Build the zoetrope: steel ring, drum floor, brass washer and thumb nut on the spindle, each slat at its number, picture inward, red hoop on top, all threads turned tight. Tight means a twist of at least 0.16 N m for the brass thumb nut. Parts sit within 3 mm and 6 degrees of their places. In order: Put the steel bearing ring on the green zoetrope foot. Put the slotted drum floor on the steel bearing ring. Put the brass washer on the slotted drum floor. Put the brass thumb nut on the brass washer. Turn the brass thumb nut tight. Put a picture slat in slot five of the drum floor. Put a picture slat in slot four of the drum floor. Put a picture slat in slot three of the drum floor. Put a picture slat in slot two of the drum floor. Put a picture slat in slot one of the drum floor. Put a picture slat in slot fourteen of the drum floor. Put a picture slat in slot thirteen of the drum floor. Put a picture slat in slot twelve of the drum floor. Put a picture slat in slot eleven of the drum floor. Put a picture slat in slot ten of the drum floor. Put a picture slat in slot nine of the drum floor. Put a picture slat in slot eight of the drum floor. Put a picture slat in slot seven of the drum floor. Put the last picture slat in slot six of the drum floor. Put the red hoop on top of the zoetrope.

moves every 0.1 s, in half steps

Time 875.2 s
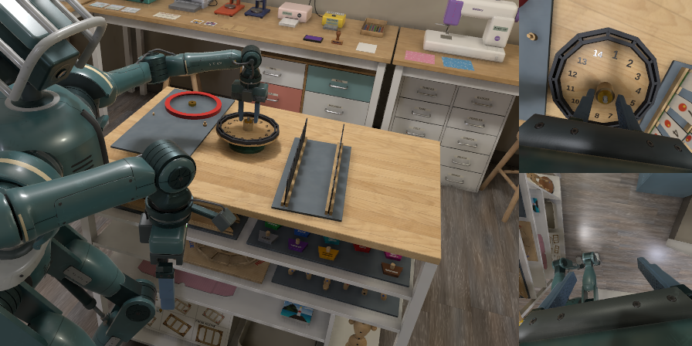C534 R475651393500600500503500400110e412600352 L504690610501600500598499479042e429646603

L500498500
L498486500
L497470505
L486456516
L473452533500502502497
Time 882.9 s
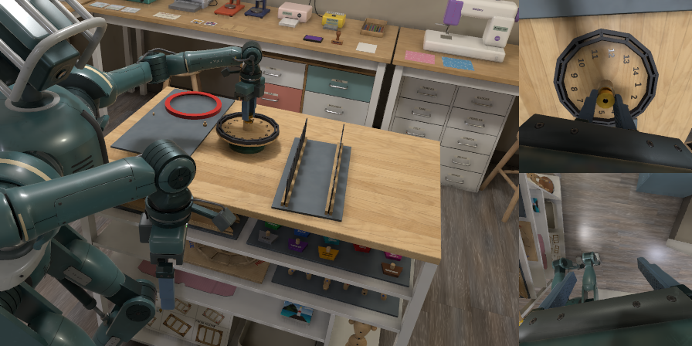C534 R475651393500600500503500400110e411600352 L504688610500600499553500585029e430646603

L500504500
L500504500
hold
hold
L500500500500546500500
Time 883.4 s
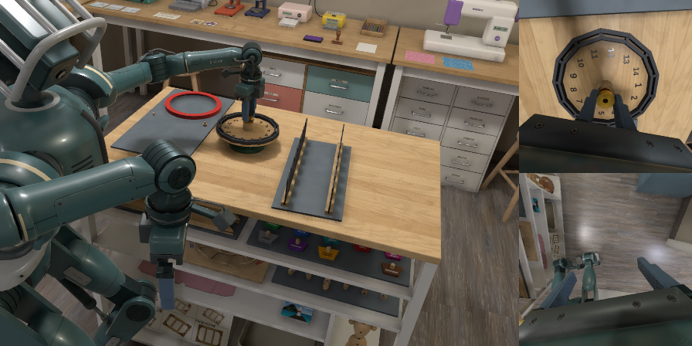C534 R475651393500600500503500400110e411600352 L504688610500600499556500583029e430646603

L500502500502594500500
L500502500502612500500
L500502500502616500500
L500502500502616498500
L500502500502614498500
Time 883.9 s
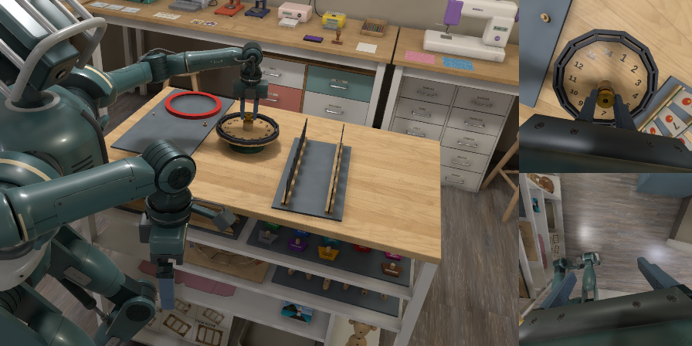C534 R475651393500600500503500400110e411600352 L504688610500600499600500503029e430646603

L500500500502616498500
L500500500502614498500
L500500500502616498500
L500500500502614498500
L500500500502616498500
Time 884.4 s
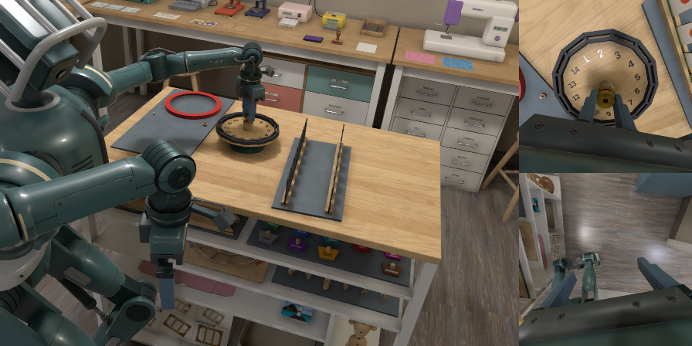C534 R475651393500600500503500400110e411600352 L504688610500600500540500409029e430645603

L502500500500616498500e498490502
L502500500500616498500
L500500500502616498500
L500500500502616498500
L502500500502614498500
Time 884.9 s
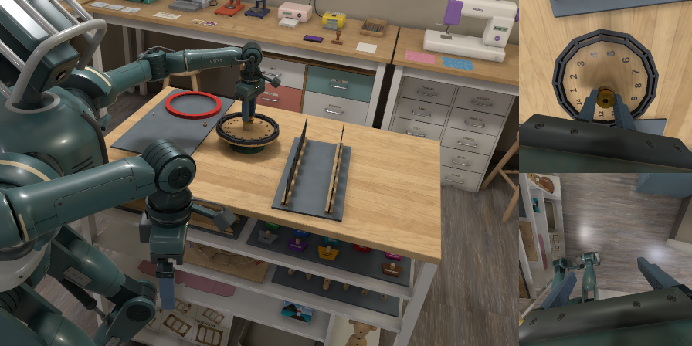C534 R475651393500600500503500400110e411601352 L504688610500600499438499421029e430644603

L502500500502614498500
L502502500504614497500
L502502500504614497500
L502500500502614498500
L502500500502614498500
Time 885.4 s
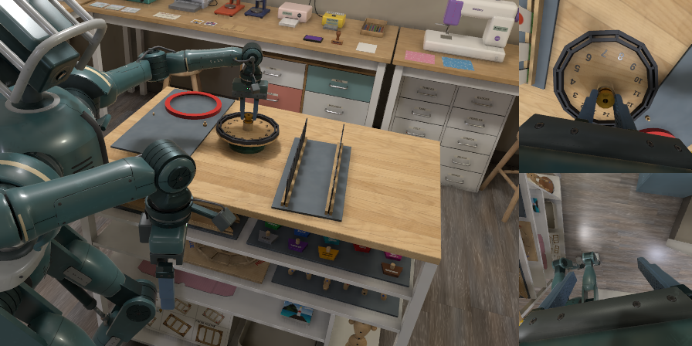C534 R475651393500600500503500400110e411601352 L504688610500600500401500517029e430644603

L502500500502614498500
L500500500502616498500
L500500500502608498500
L500500500502568498500
hold
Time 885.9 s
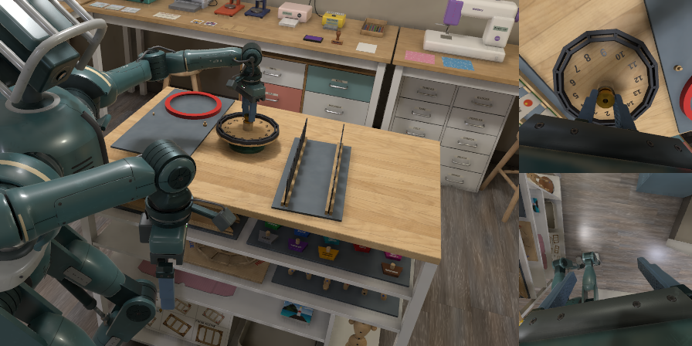C534 R475651393500600500503500400110e411601352 L504688610500600500446500584029e429644603

hold
hold
L500500500498500500510
L500500500498500500507
L500500500500500500500
hold
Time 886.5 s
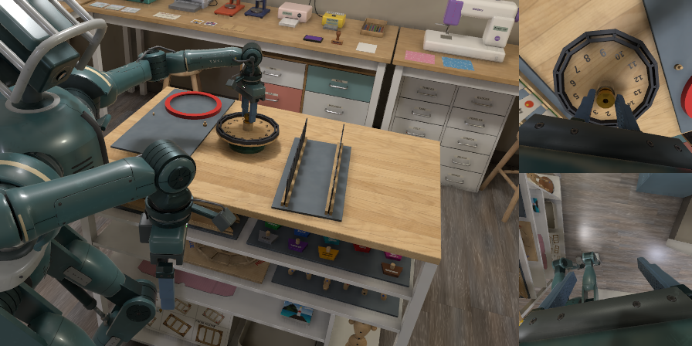C534 R475651393500600500503500400110e411601352 L504688610500600500447500585036e430644603

L500502500500474500500
L500502500498428500500
L500500500498396500500
L500500500498386500500e498496500
L500500500500384500500
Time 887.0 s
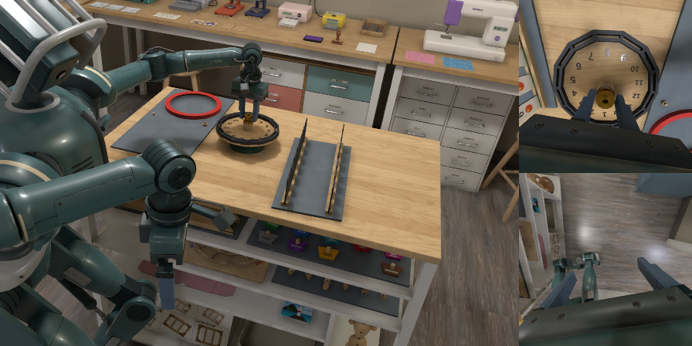C534 R475651393500600500503500400110e411600352 L504689610500600499409500542036e429644603

L500500500500384500500
L500500500498382500500
L500498500498384500500
L500500500498384500500
L500500500498384500500
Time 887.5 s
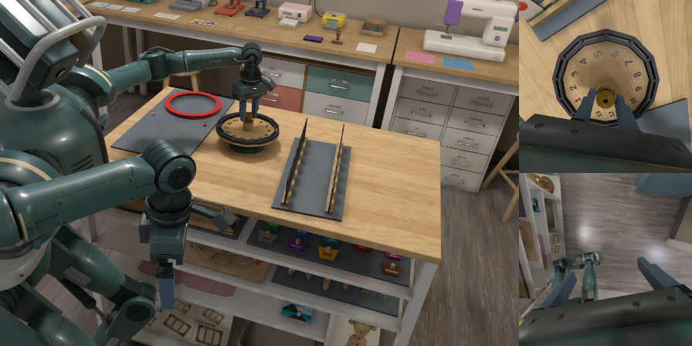C534 R475651393500600500503500400110e411600352 L504689610500600500428500431036e429644603

L500500500498384500500
L500500500498384500500
L500500500498384500500
L500500500498382502500e500496500
L500500500498384502500
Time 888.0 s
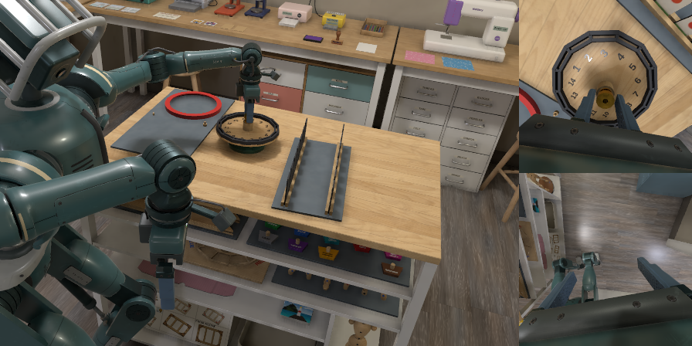C534 R475651393500600500503500400110e411600352 L504689610500600500528500404036e430645603

L500500502498384500500
L500500500500384500500
L500500500500384500500
L500500498498384500500
L500500500498384500500
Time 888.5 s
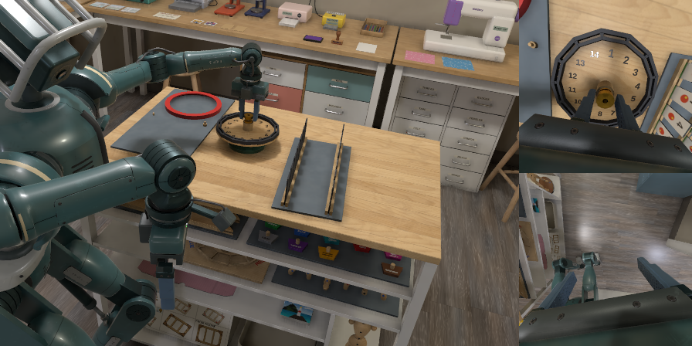C534 R475651393500600500503500400110e411601352 L504689610501600500598499480036e430645603

L500500500498384502500
L500500500498384502500
L500500500498384500500
L500500500498384500500
L500500500500408500500
